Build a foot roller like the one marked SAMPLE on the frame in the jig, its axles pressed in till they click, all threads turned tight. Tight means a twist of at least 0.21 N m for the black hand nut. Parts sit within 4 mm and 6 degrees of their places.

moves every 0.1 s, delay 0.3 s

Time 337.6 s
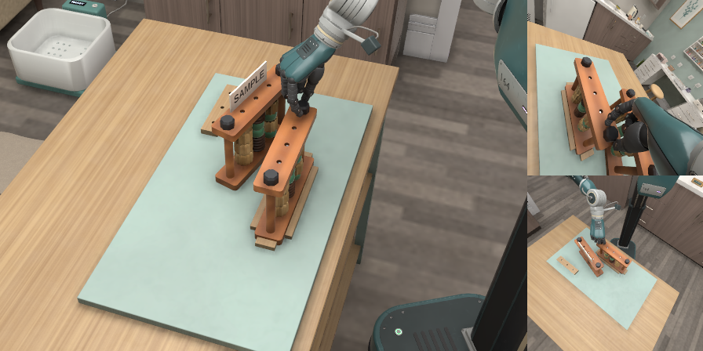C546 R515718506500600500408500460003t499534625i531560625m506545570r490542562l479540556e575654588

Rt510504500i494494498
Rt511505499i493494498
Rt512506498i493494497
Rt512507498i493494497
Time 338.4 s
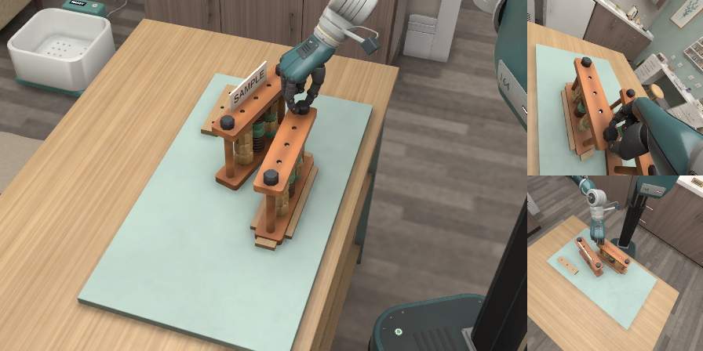C546 R515719506500600500409500460010t509529625i520564625m506545570r490542562l479540556e575654588

Rt503496500i499505500
Rt501496500i499505500
R501500499t495498500i504503500
Rt487501500i511499500
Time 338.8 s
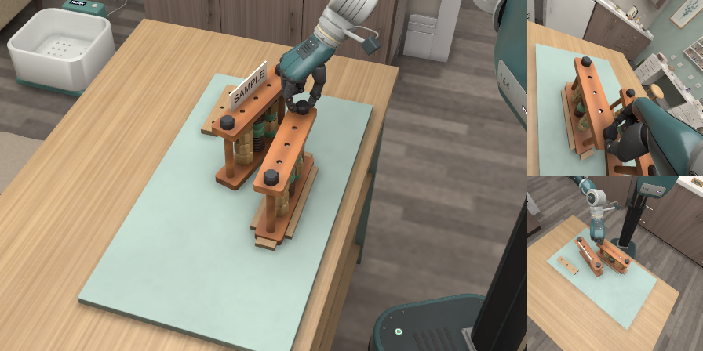C546 R515719506500600500409500460013t515527625i515566625m506545570r490542562l479540556e575654588

Rt483506500i515494500
Rt486508500i513492500
Rt495509499i506491499
Rt504511499i498491498
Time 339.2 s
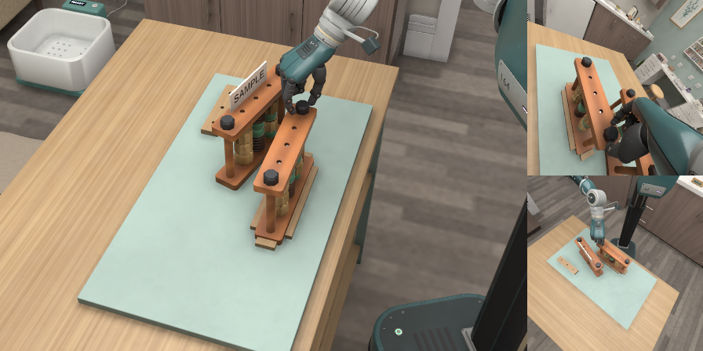C546 R515719506500600500409500460017t507525625i523569625m506545570r490542562l479540556e575654588

Rt508511499i494490498
Rt509506500
Ri495493498
Rt509505500i494494498
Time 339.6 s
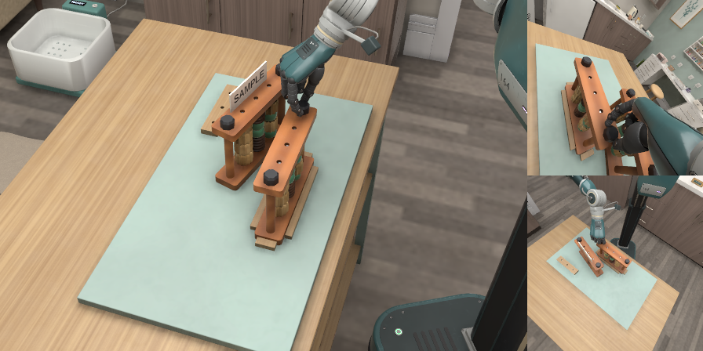C546 R515719506500600500408500460002t500535624i530559625m506545570r490542562l479540556e575654588

Rt510505499i494494497
Rt511505498i493494497
Rt512506498i493494497
Rt512508497i493493497
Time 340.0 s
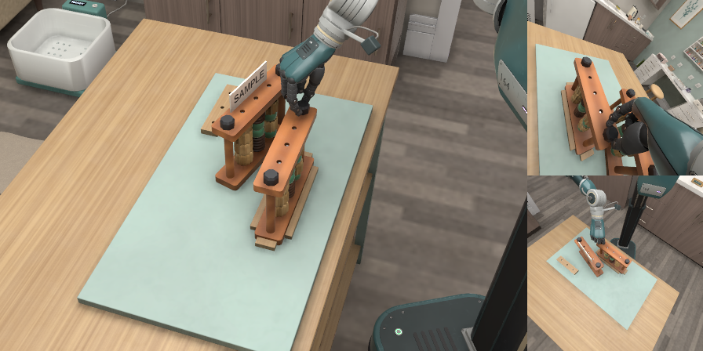C546 R515719506500600500409500460005t502533625i527561626m506545570r490542562l479540556e575654588

Rt511509497i494492497
Rt509510497i497491498
Rt504500500i498501500
Rt502497500i499504500
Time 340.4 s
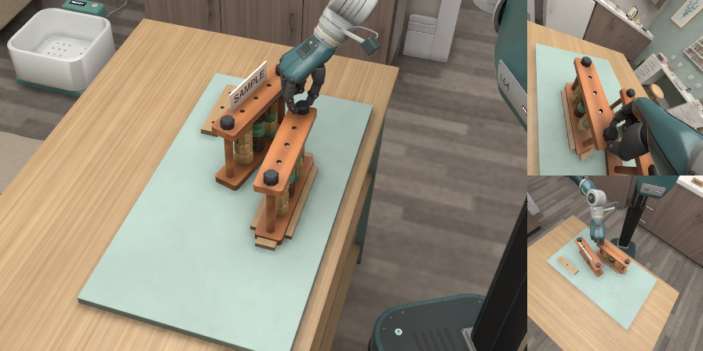C546 R515719506500600500409500460011t511528625i518565625m506545570r490542562l479540556e575654588

Rt502496500i499505500
Rt498497500i502504500
Rt490500500i508501500
Rt484504500i514496500
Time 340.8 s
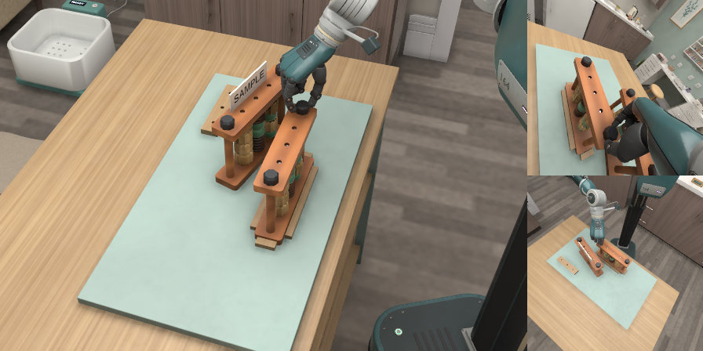C546 R515719506500600500409500460015t516526625i515568625m506545570r490542562l479540556e575654588

Rt484508500i514492500
Rt491509500i508491500
Rt500510500i500491499
Rt507511499i495490498
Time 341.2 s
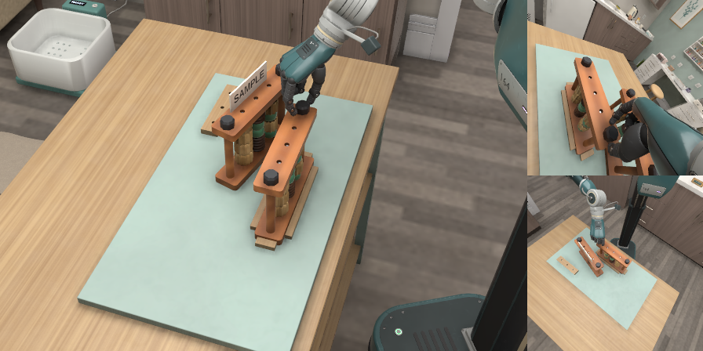C546 R515719506500600500409500460015t503526625i526568626m506545570r490542562l479540556e575654588

Rt508510499i494490497
Rt509505500i495493498
Rt509504500
Rt510504499i494494497
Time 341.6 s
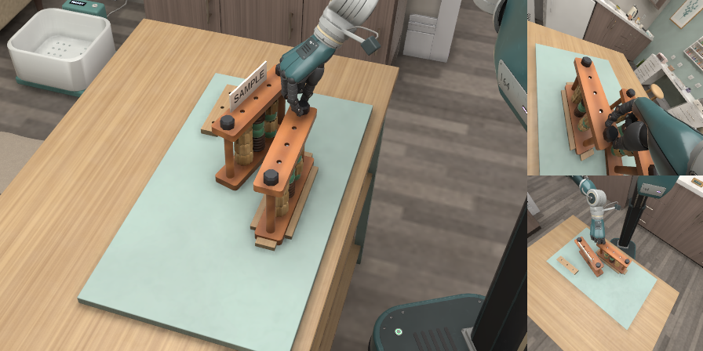C546 R515719506500600500408500460002t500535625i530560625m506545570r490542562l479540556e575654588

Rt511505498i493494497
Rt512506498i493494497
Rt512507498i493493497
Rt511508497i494492497
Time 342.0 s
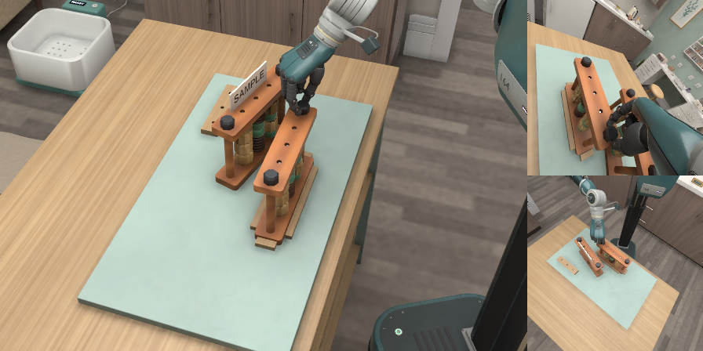C546 R515719506500600500409500460006t503532625i526562626m506545570r490542562l479540556e575654588

Rt510510497
hold
Rt504499500i499502500
Rt503496500i499505500
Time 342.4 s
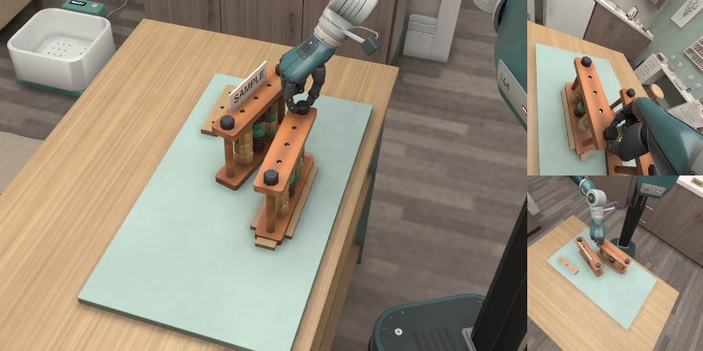C546 R515719506500600500409500460011t512528625i517565625m506545570r490542562l479540556e575654588

Rt500496500i499505500
Rt493498500i505503500
Rt486502500i512498500
Rt484507500i516493500
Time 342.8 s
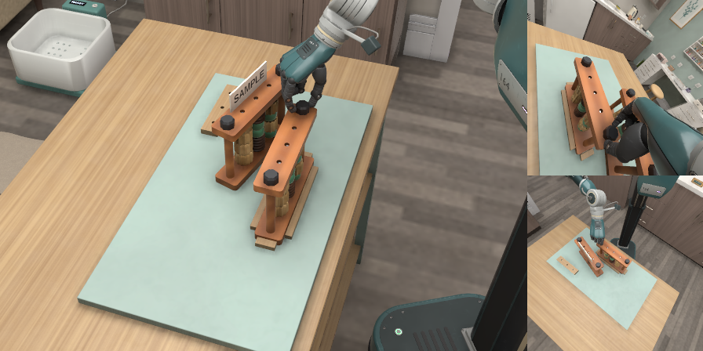C546 R515719506500600500409500460016t516525625i515568625m506545570r490542562l479540556e575654588

Rt488509500i511491500
Rt497509499i504491499
Rt505510499i497491498
Rt508510499i494490498
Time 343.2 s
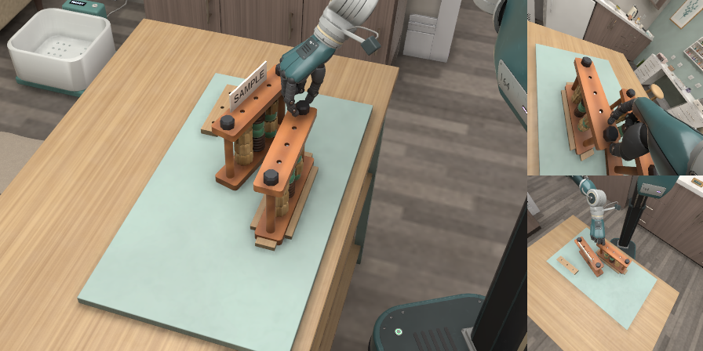C546 R515719506500600500409500460012t501528625i529566625m506545570r490542562l479540556e575654588

Rt509506500i495493498
Ri495494498
Rt509505499i494494497
Rt510505499i493494498
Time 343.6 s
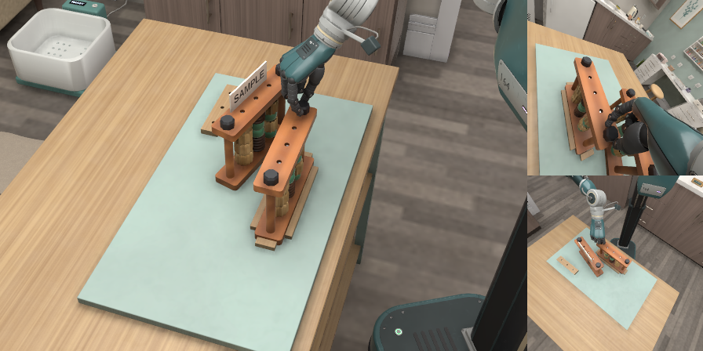C546 R515719506500600500409500460002t500535624i530559625m506545570r490542562l479540556e575654588

Rt512505498i493494497
Rt512506498i493494497
Rt512508497i494493497
Rt510510497i494492497
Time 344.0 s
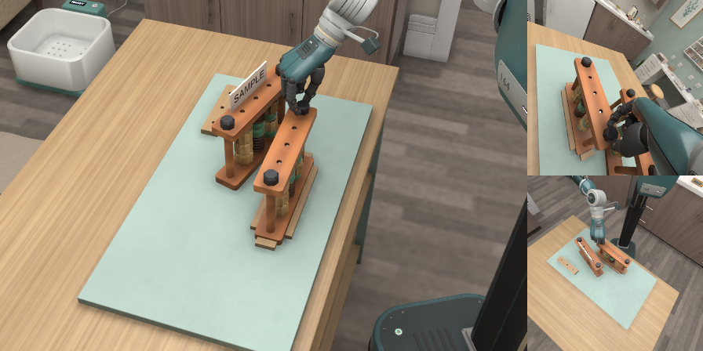C546 R515719506500600500409500460007t504531625i525562626m506545570r490542562l479540556e575654588

Rt509510497i497491498
Rt504500500i498501500
Rt502497500i499504500
Rt501496500i499505500
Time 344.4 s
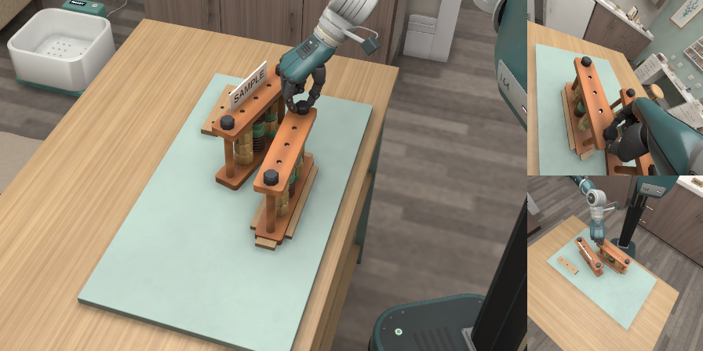C546 R515719506500600500409500460012t513528625i516565625m506545570r490542562l479540556e575654588

Rt497497500i503503500
Rt489500500i510500500
Rt484505500i515495500
Rt485508500i514492500
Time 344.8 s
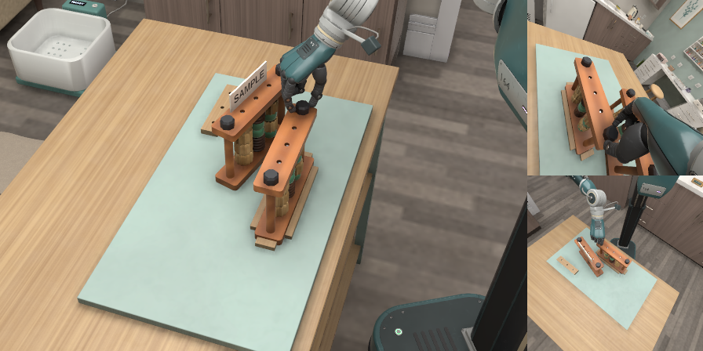C546 R515719506500600500409500460017t516525625i515569625m507545570r490542562l479540556e575654588

Rt493509500i507492500
Rt502510500i499491499
Rt508511499i494490498
Rt509507500i494492498
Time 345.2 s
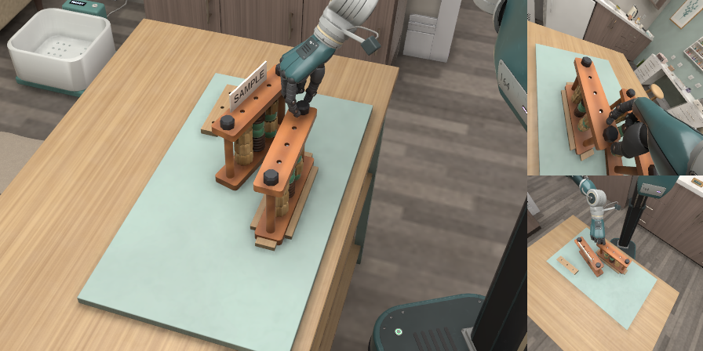C546 R515719506500600500409500460010t499529625i531564625m506545570r490542562l479540556e575654588

hold
Rt509505499i495494497
Rt510505498i494494497
Rt511506498i493494497
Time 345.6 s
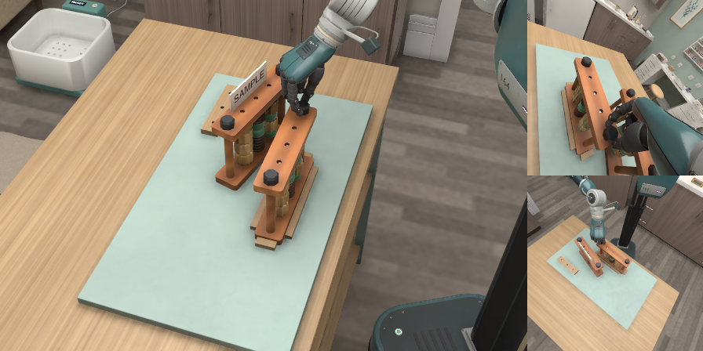C546 R515719506500600500409500460003t501534625i529560626m506545570r490542562l479540556e575654588

Rt511506498i493494497
Rt511508497i493493497
Rt511509497i494492497
Rt509510497i496491498
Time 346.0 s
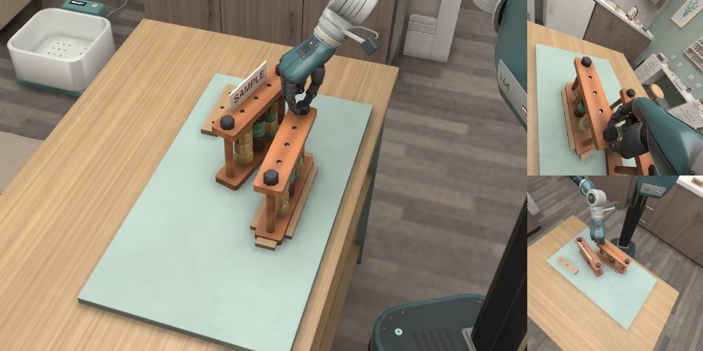C546 R515719506500600500409500460008t506530625i524563625m506545570r490542562l479540556e575654588

Rt504500500i497501500
Rt503498500i499503500
Rt502496500i499505500
Rt499497500i501504500
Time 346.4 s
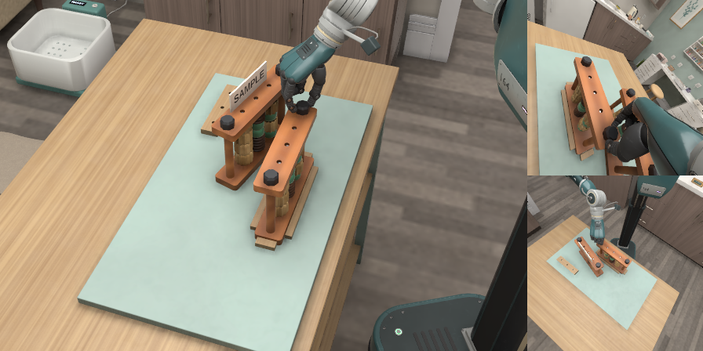C546 R515719506500600500409500460012t514528625i515565625m506545570r490542562l479540556e575654588

R501500499t492499500i507501500
Rt485503500i513497500
Rt483508500i515493500
Rt489509500i510492500
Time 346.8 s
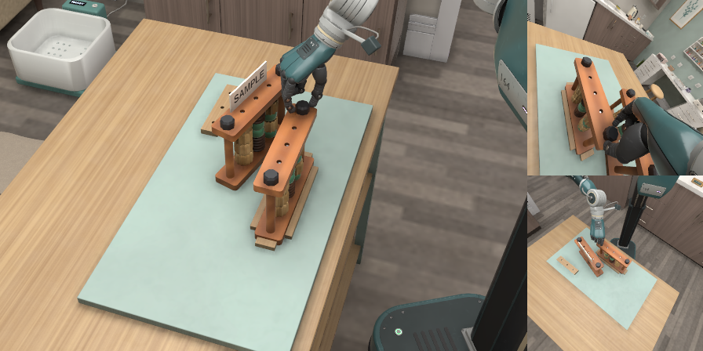C546 R515719506500600500409500460018t515524625i516570625m506545570r490542562l479540556e575654588

Rt498510499i502491499
Rt507511499i496490498
Rt509510499i494490497
Rt509505500i495493498
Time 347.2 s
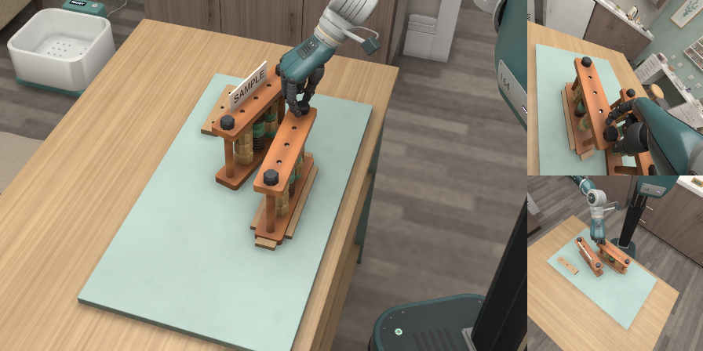C546 R515719506500600500408500460007t497531625i532563626m506545570r490542562l479540556e575654588

Rt509505500i495494498
Rt510504500i494494498
Rt511505499i494494498
Rt512506498i493494497
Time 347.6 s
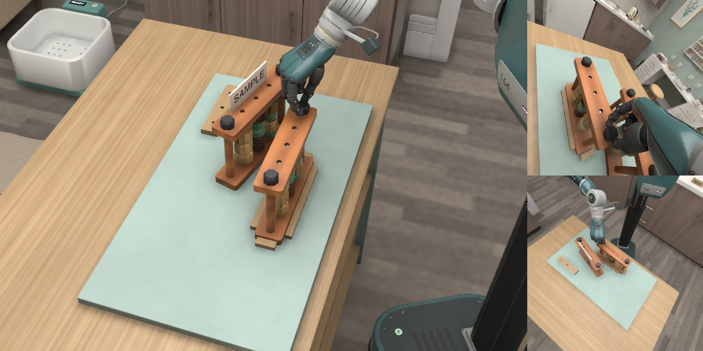C546 R515719506500600500409500460002t500535625i529560625m506545570r490542562l479540556e575654588

Rt512507497i493493497
Rt511508497i493493497
Rt510509497
Rt509511498i498491498
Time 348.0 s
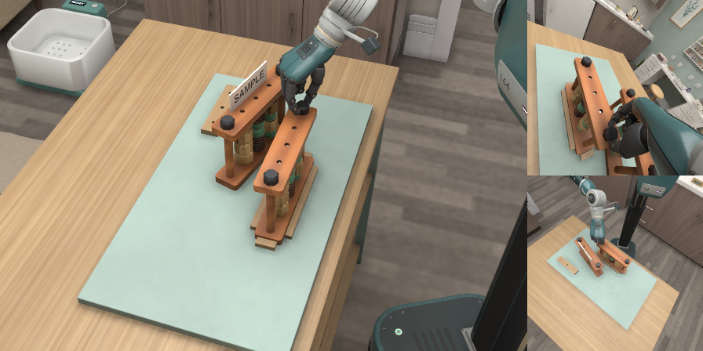C546 R515719506500600500409500460009t507530625i523563626m506545570r490542562l479540556e575654588

Rt504499500i498502500
Rt503496500i499505500
Rt501496500i499505500
Rt495498500i504503500
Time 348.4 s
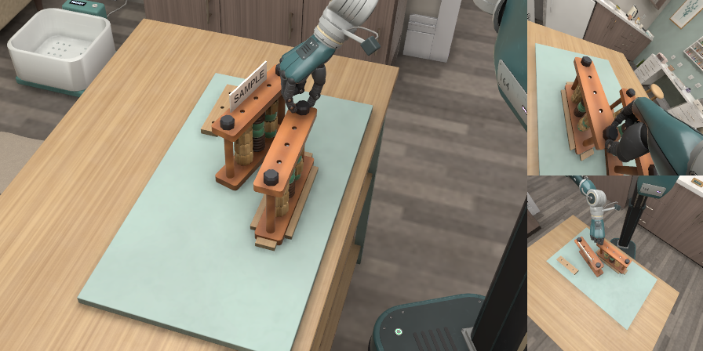C546 R515719506500600500408500460012t514528625i516565625m506545570r490542562l479540556e575654588

Rt488501500i511499500
Rt483506500i515494500
Rt486508500i513492500
Rt494509499i505492499
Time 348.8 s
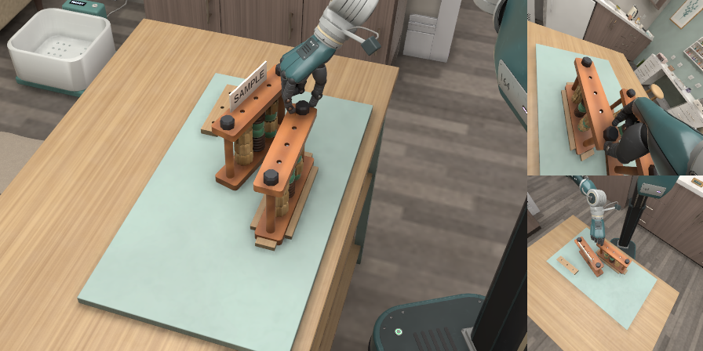C546 R515719506500600500409500460018t513524625i517570626m506545570r490542562l479540556e575654588

Rt504511499i498491498
Rt509511499i494489498
Rt509506500i494492498
Rt509505500i495493498
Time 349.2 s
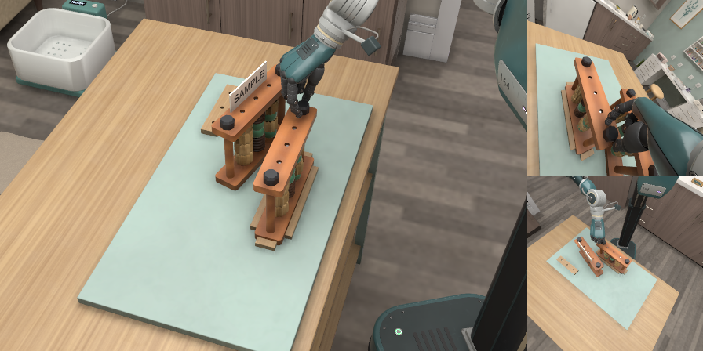C546 R515719506500600500409500460005t498533625i531561625m506545570r490542562l479540556e575654588

Ri495494497
Rt510505499i494494497
Rt511506498i493494497
Rt512506498i493494498
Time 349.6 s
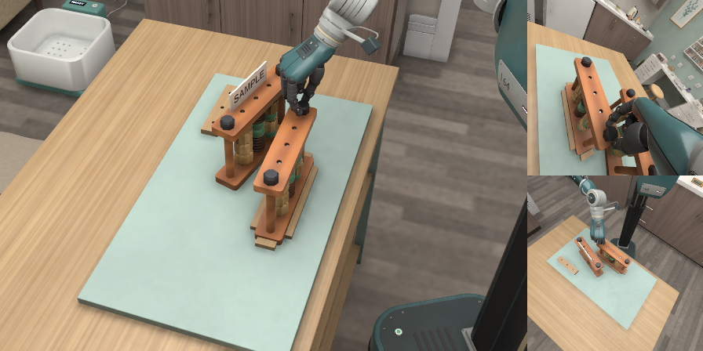C546 R515719506500600500409500460003t501534625i528560626m506545570r490542562l479540556e575654588

Rt512507497i493493497
Rt511509497i494492497
Rt510510497
Rt505500500i498501500
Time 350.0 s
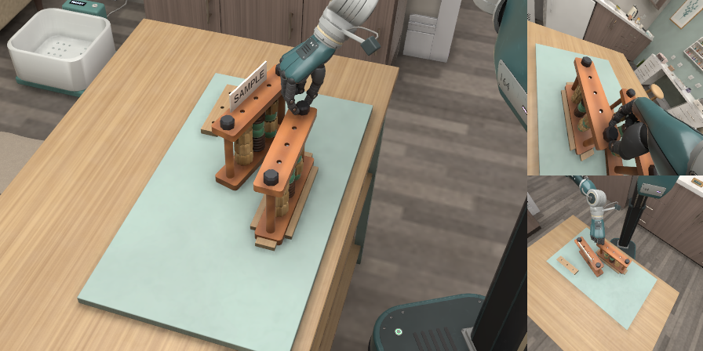C546 R515719506500600500409500460010t508529625i521564626m506545570r490542562l479540556e575654588

Rt503497500i499504500
Rt502496500i499505500
Rt498497500i502504500
Rt490500500i508501500
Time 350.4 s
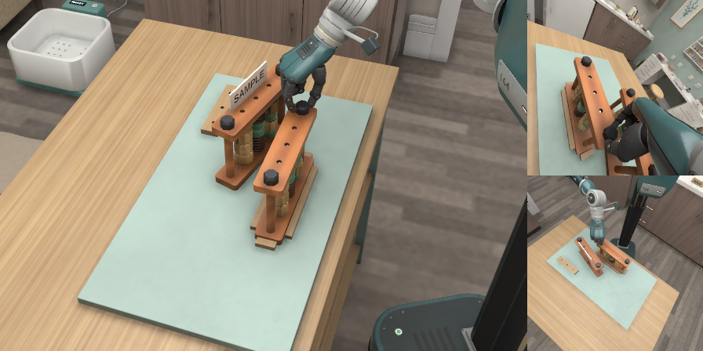C546 R515719506500600500409500460013t515527625i515566625m506545570r490542562l479540556e575654588

Rt484504500i514496500
Rt484508500i515492500
Rt491509500i509492500
Rt500510499i501491499
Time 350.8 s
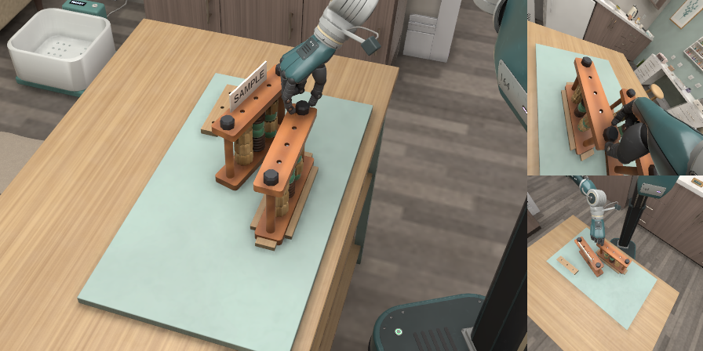C546 R515719506500600500409500460018t510524625i520570625m506545570r490542562l479540556e575654588

Rt507511499i495490498
Rt508510499i493490498
Rt509505500i495493498
Ri495494498
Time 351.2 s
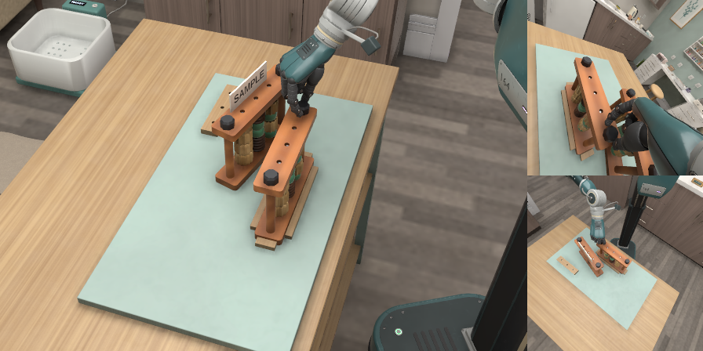C546 R515719506500600500408500460002t499534625i531560625m506545570r490542562l479540556e575654588

Rt510505499i494494497
Rt511505498i494494497
Rt512506498i493494497
Rt512507497i493493497
